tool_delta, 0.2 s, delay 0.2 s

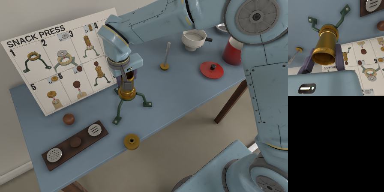R -57 508 427, 0 100 0, -85 0 -53, 50. Camera 678, 4 81 59, 100 -5 0

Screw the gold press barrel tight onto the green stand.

R480489500500500610492
